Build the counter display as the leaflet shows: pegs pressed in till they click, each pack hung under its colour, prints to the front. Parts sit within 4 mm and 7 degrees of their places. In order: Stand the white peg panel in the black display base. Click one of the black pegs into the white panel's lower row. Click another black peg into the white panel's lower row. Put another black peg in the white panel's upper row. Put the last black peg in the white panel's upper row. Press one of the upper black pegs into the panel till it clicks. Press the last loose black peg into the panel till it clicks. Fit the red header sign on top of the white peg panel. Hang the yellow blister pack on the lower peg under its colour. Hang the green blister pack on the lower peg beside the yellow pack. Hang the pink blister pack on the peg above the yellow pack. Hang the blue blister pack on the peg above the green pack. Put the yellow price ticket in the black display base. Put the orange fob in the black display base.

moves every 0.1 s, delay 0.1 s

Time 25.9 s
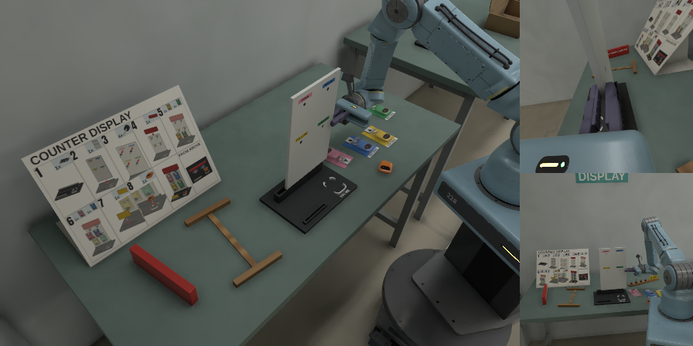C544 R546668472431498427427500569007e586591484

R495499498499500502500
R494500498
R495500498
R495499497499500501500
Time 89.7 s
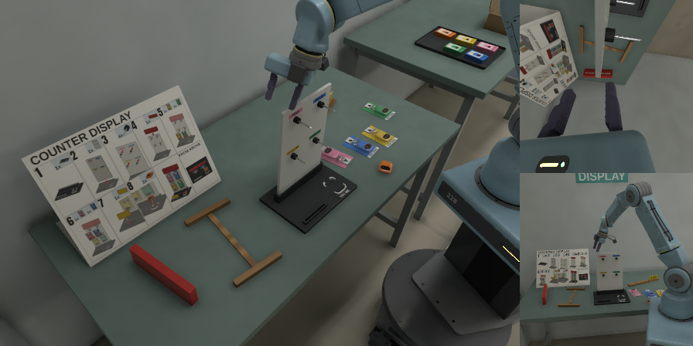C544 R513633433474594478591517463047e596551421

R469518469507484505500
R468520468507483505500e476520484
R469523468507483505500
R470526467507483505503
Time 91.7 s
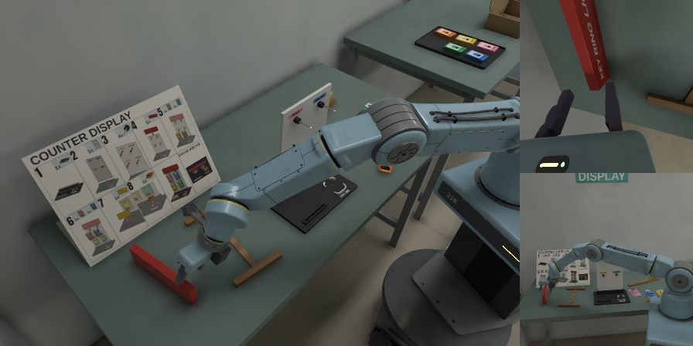C544 R466696371460591488555534577050e559616393

hold
hold
R498511496501500501500
R496522492501501501495
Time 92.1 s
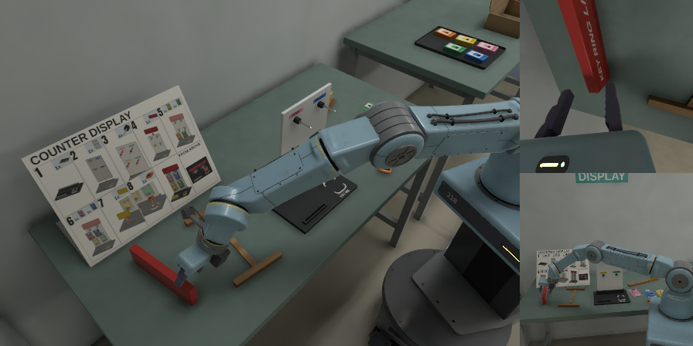C544 R466697371460591488555534576050e558617392

R495525492
R496518494
R498510497
hold
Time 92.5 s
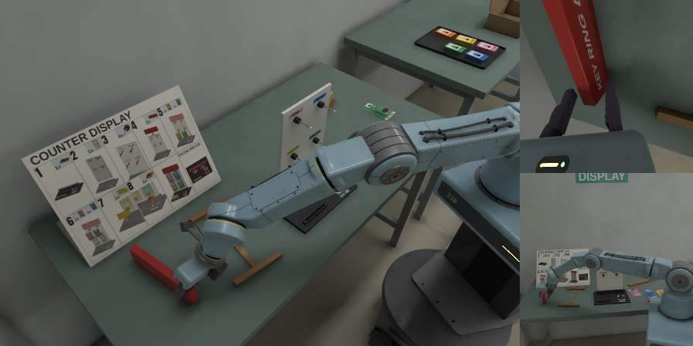C544 R464706368460591489555534576045e558627391

R500500500
R500500500500500500488
hold
hold
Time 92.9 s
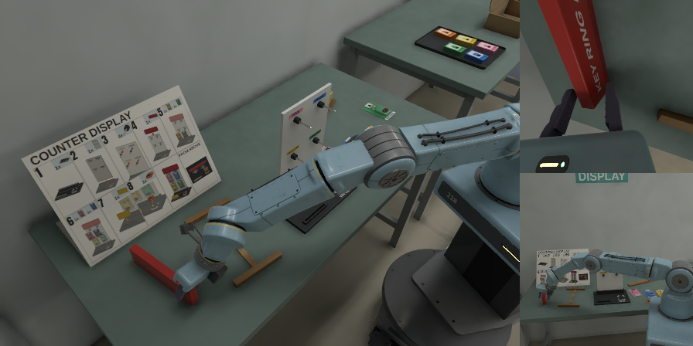C544 R464706368459591489555534576038e558627391

hold
R500500500500500500467
R500499500
R501498500
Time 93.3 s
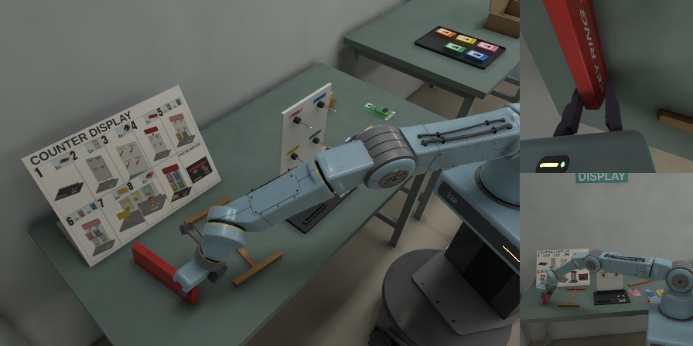C544 R464706368459591489555534576021e558627391

R501496501
R501495501
R500496501
R500497501
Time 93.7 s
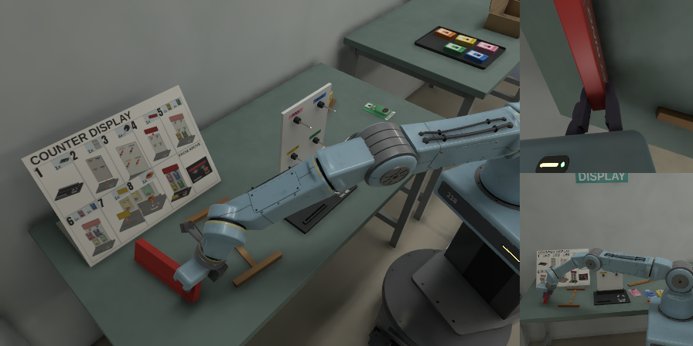C544 R464705369459591489555534576019e558625391

hold
R501499500500500501500
hold
R500499500
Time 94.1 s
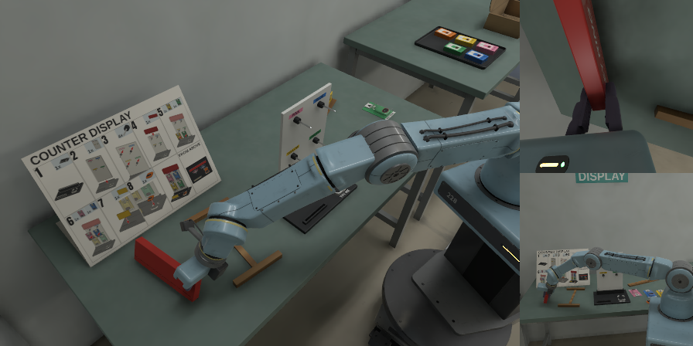C544 R465704369459590489555534576019e558624391

hold
hold
R500491500
R500482500500501500500
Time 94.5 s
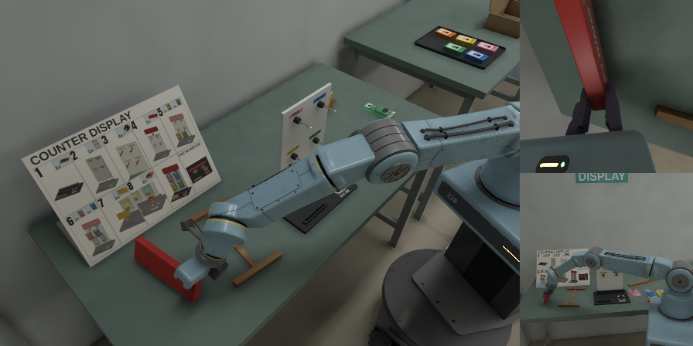C544 R464704369459591489555534576019e558623391

R501475502500507499500
R503474505501513497500
R505471509501517496500
R508469513501518496500
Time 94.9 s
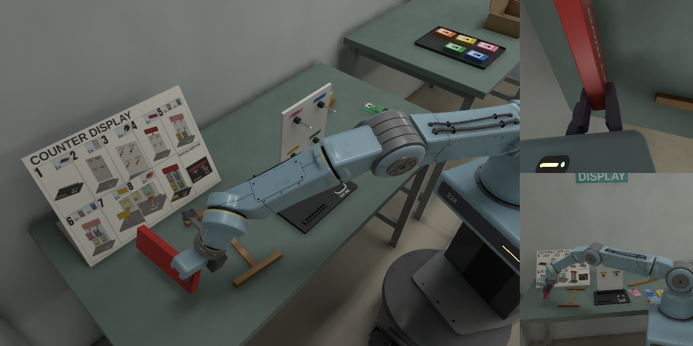C544 R465693370461592495566532568019e560615388

R512468518501518496500
R514467521501519497500
R516466524501519496500e512471494
R518466527501519496500e512472495
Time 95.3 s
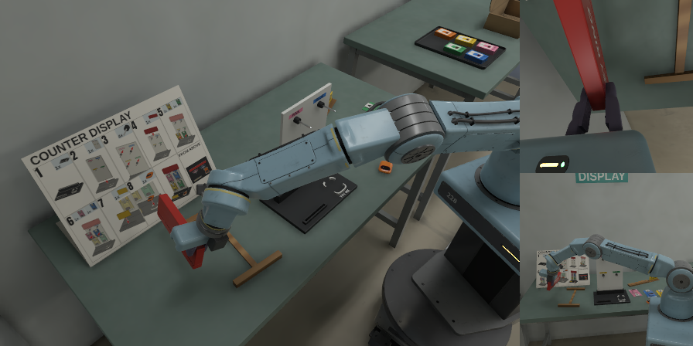C544 R470679378466594506584528547019e565603386

R521465530501518496500
R522465532501518496500
R523464534501519496500
R524463534501519496500
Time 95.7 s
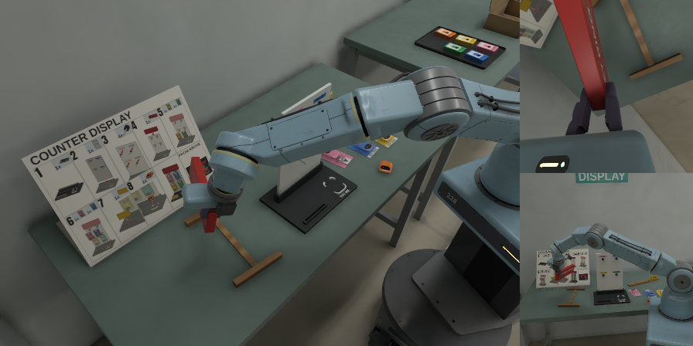C544 R479664392475596515595522522019e570589386

R525463535501518496500
R525464535501518496500
R526463536501519496500
R526463534501518496500e511480507
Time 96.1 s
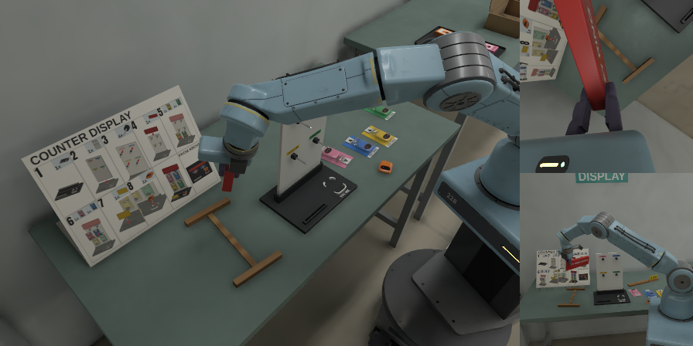C544 R489648407485597522599516495019e577577390

R525464534501518496500e510482508
R525464534500519496500e509483510
R526464535500519496500
R526465533500518495500
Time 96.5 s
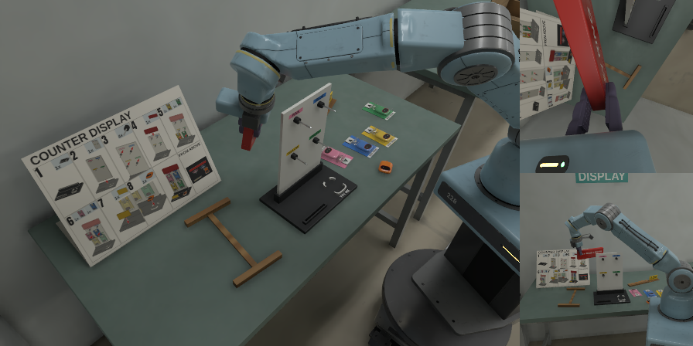C544 R500633422497597524594511467019e581569394

R526466533500518495500
R525470532500518496500
R523479528499518496500
R519489522499518496500
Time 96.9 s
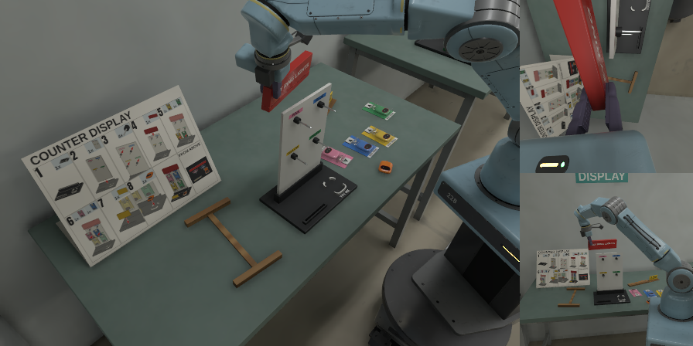C544 R511619435509597523582506443019e584564401

R511503512499512497500
R504513504500506498500
R501511500
R500504500
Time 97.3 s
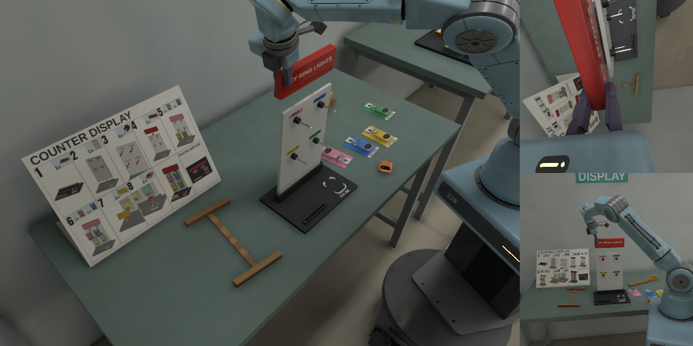C544 R515621440516597520572502431019e583565402

hold
hold
hold
R501501499
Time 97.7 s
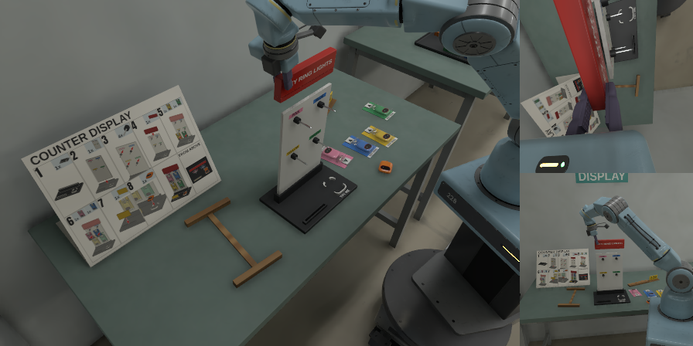C544 R515621440516597520572502431019e583565402

R503503498499501500500
R504504497
R503504497
R503504497499500500500e501501495
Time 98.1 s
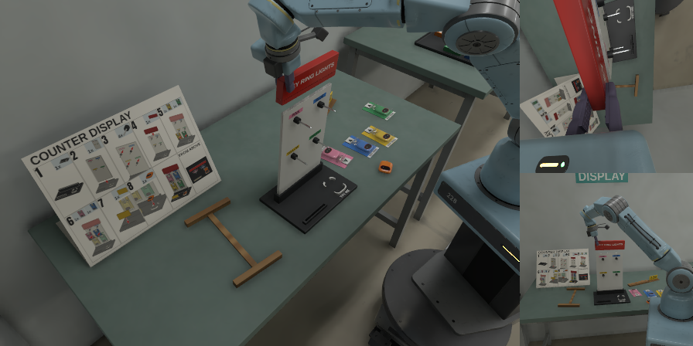C544 R516623439516597519572502430019e584564401

R503504497
R503504498499500500500
R502504500
R501504501499500501500
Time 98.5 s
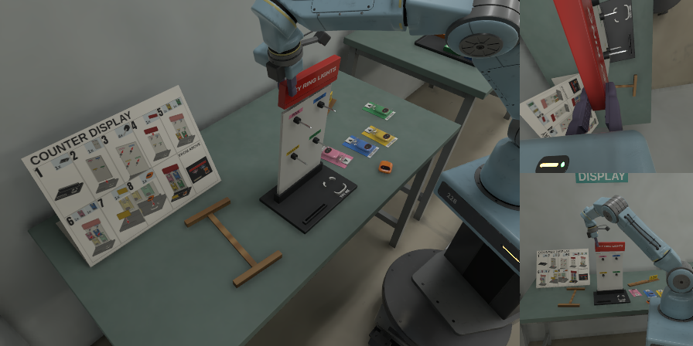C544 R517625438516597517572500430019e584564400

R500505500
R500505500
R500505500
R499504499
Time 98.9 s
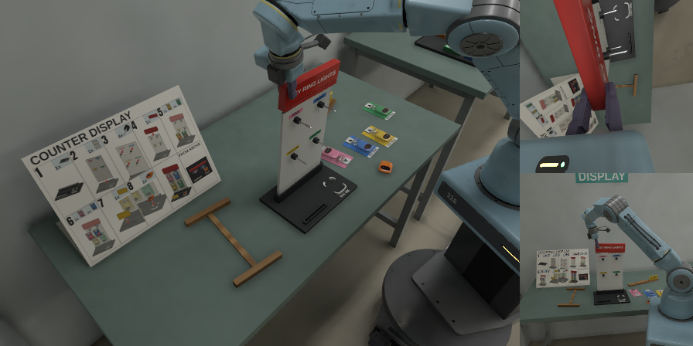C544 R517627438515597516572501430019e584564399

R497502497
R496502497501500499500
R498503498
R499505499502500498500
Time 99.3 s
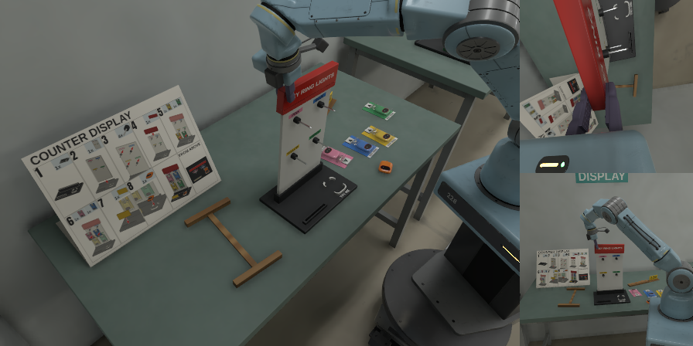C544 R516628437516597517572500430019e583566399

R499506500
R499506500501500498500
R500505501501500499500
R500505500
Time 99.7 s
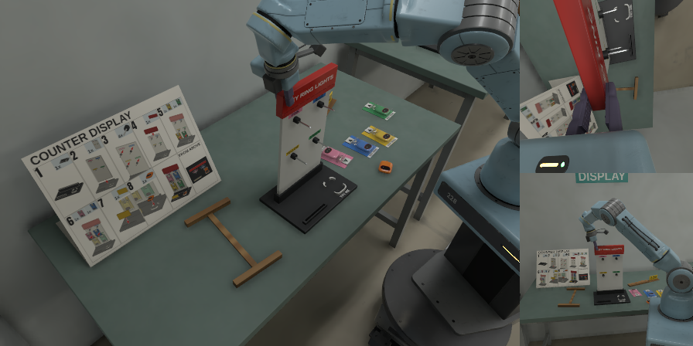C544 R516631437518596519572500430019e581568398

R501505500501500500500
R501504500
hold
R500500500
hold
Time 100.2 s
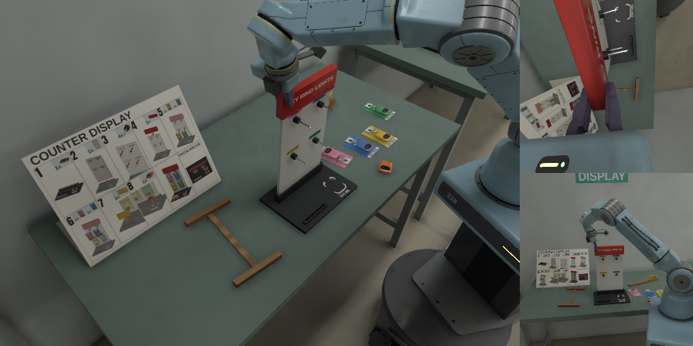C544 R516631437518596520572501430019e582568398

hold
hold
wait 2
R499500502
R497500504
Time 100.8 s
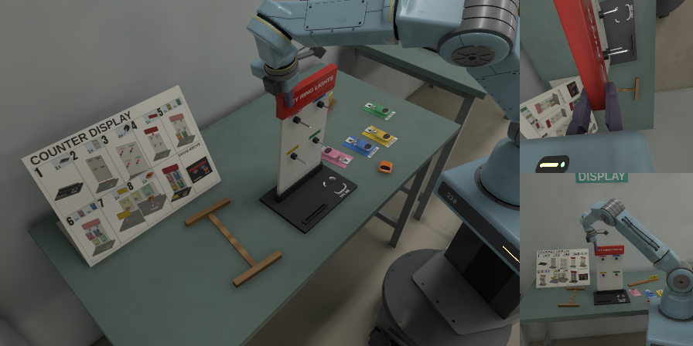C544 R516631438518596520572501430019e581568398

R496500504
R497500503
R499500501
R501500499500500501514
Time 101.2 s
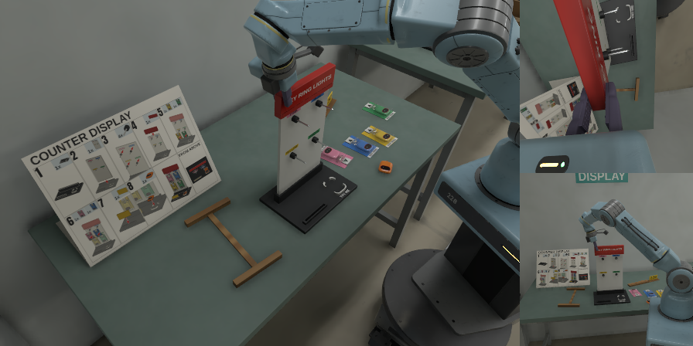C544 R515631438519596519572500430019e580568399

R503500497
R504500495
R502500496501500500500
R501500499
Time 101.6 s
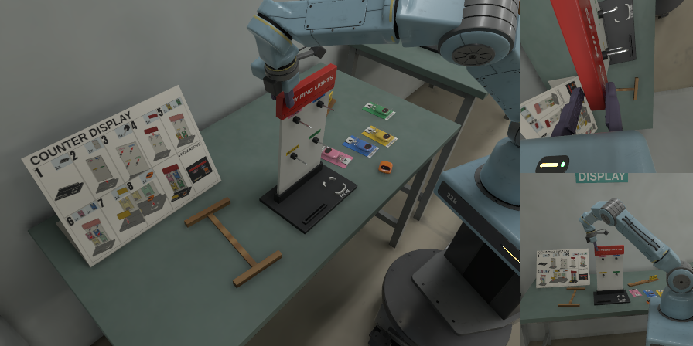C544 R516631437518596520572500431034e582567398

hold
hold
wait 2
R500493500
R500484500
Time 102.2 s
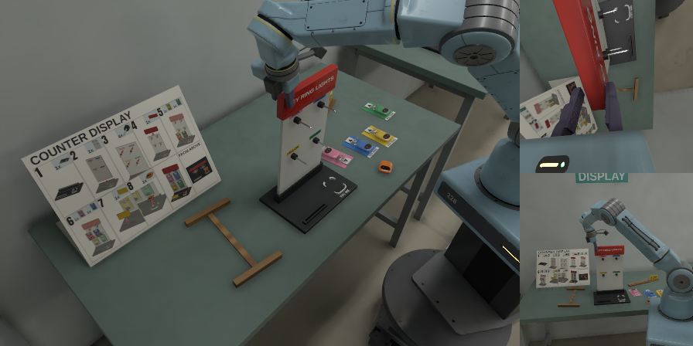C544 R517631437518596520572501430034e582567398

R500476499
R499472498
R497466497
R496461496
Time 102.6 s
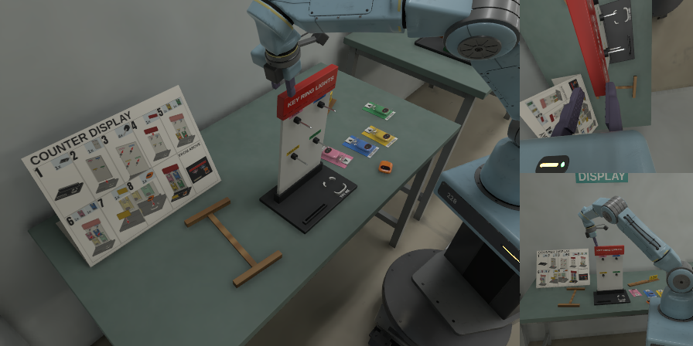C544 R516620436518596520572501431034e584564400

R496467496
R497478497
R499490499
R500497500
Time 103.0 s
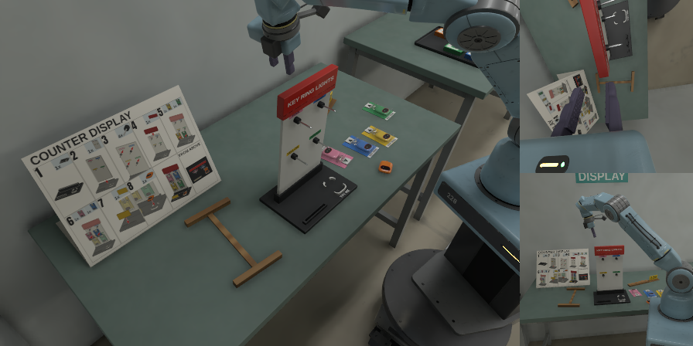C544 R515607435518596520572501431034e584563403

hold
hold
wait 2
R500502500500501499500
R500503501
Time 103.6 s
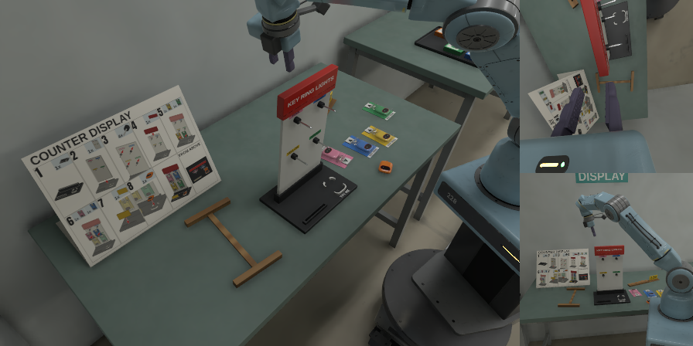C544 R515607435518596520572501430034e584564403

R500504502499500499500
R501505502499500498500e499499507
R501507502500501498500e499498511
R501507502500501498500e499498512
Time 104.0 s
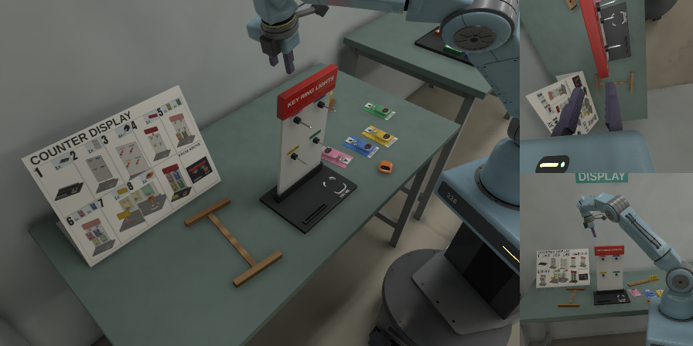C544 R515609436521596519571498430034e583564406

R501507501499501498500e499498512
R500506501499500498500e499498514
R500505501500500498500e500498515
R501504501500500498500e500498515
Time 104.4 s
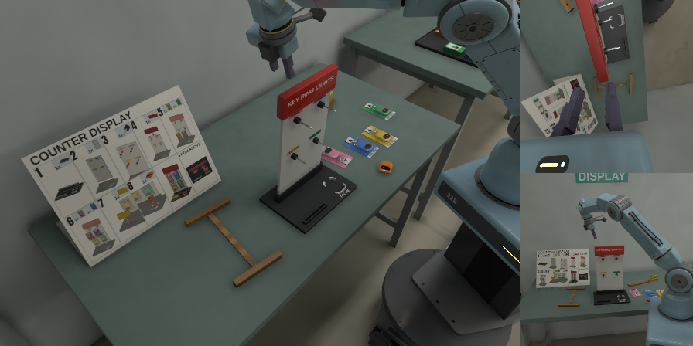C544 R515612436524595518571495429034e583563412

R501503501e501497515
R500502500e502497515
R500500499e502496515
R500498499e503496515
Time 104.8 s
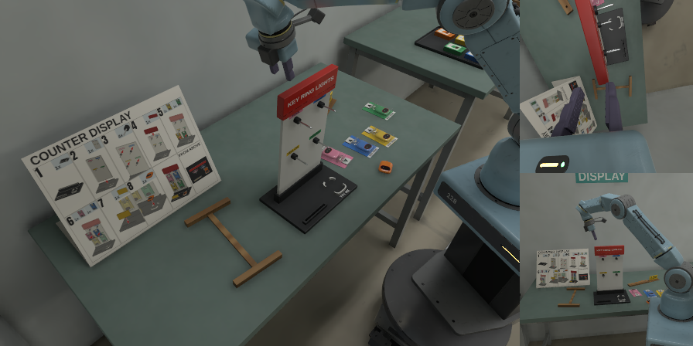C544 R515613436526595518570494429034e583561418

R500497499500499501500e503496514
R499496498500499502500e504497513
R499495498501499502500e504497512
R499493499501500502500e504496511
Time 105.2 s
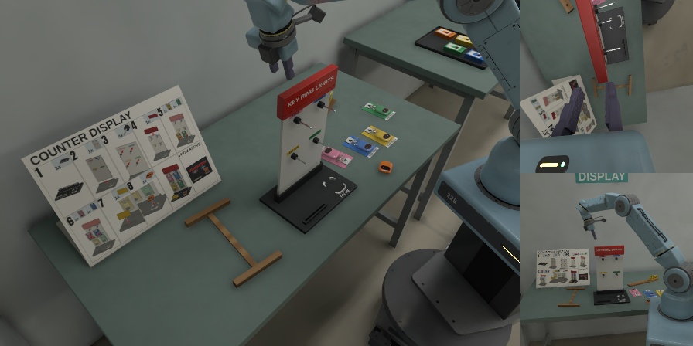C544 R515612436524595519571496430034e585560424

R499493499500500502500e504497510
R499494499500500502500e504498508
R500495499501499502500e504498507
R500495498501499502500e504497506
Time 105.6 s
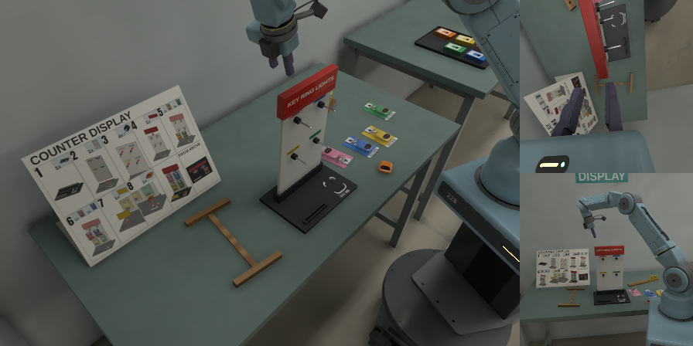C544 R515609435520596519571499430034e586559427

R500496499500500502500e503498504
R499497500e501499502
Re500500501
R500500500
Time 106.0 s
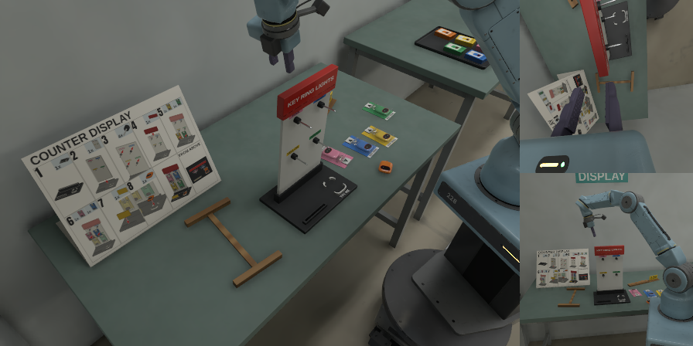C544 R515607435518596520572501430034e587558429

hold
hold
hold
R499500498 B499499500
R498500497 B497498500
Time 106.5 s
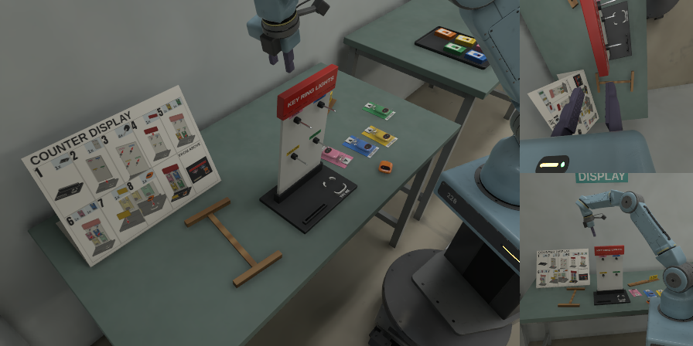C544 R515607435518596520572501430034e587558429

R496500496 B495498500
R494499494 B493498499
R493500492 B491497499
R492501491 B489495499
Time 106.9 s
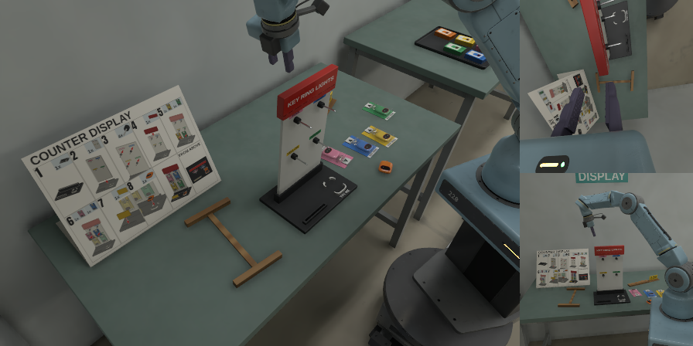C544 R515607434518596520572501430034e587560429

R491500490 B487495500
R489500489500499500500 B486495499
R490500488 B486494499
R489501490 B486494499
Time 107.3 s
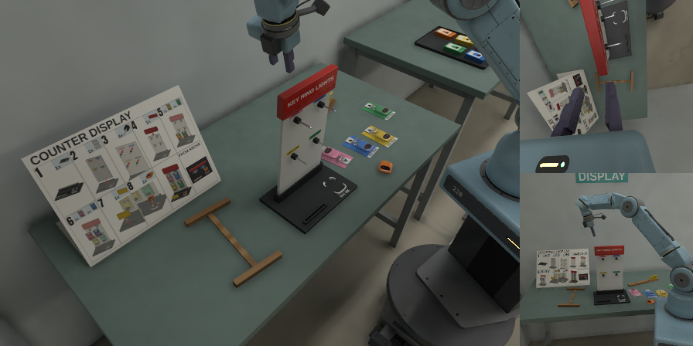C544 R515607435518596520572501430034e587565431

R489500488 B486495499
R489500487 B486495499
R489500489 B487494499
R490500490 B488495499
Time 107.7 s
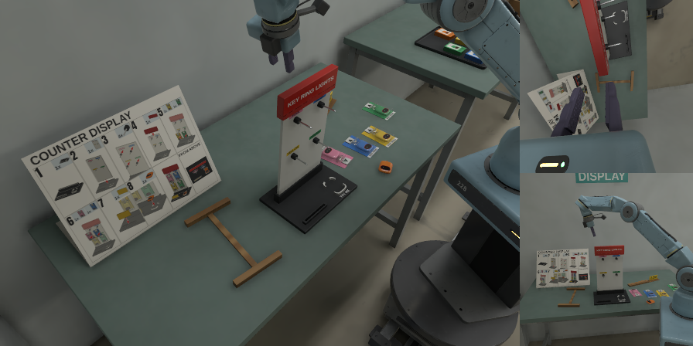C544 R515607435518596520572501430034e586571432

R491500490 B488496499
R493500491 B490496500
R494501495 B492496500
R495501495 B494498500
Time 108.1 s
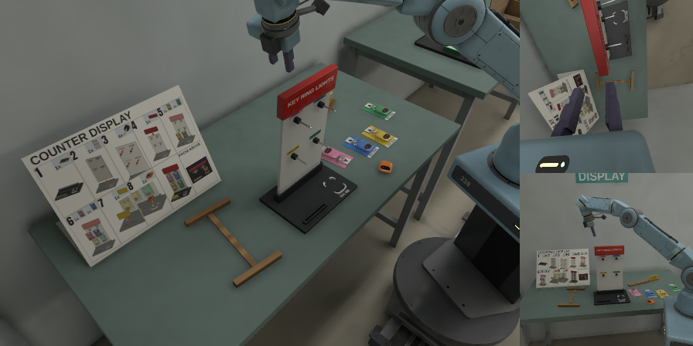C544 R515607435518596519572500430034e584577433

R497499496 B496499500
B498499500
R499501500
hold
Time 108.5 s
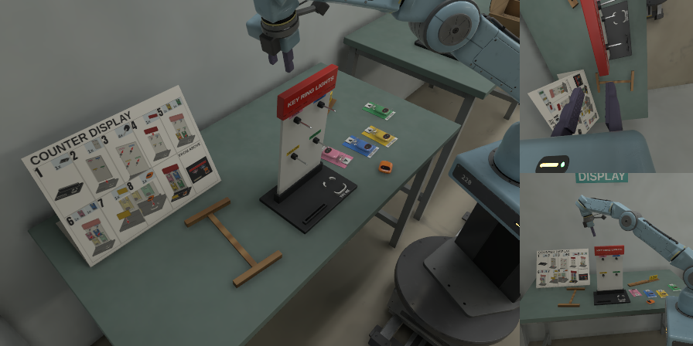C544 R515607435518596519572500430034e584580432

hold
hold
hold
R504506509501499499500
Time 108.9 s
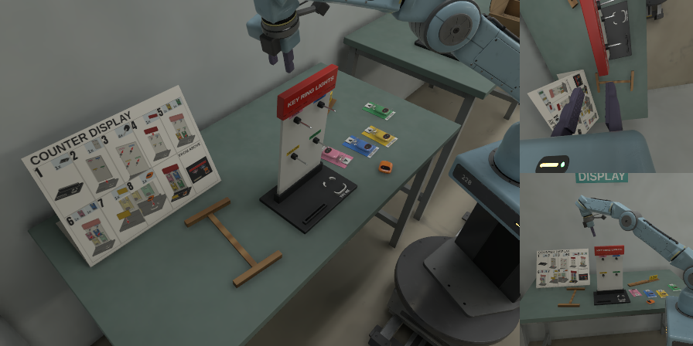C544 R515607435518596519572500430034e584579432

R508513520502498498504
R511520534501496497500
R511525543501494497507
R512527547500492497500
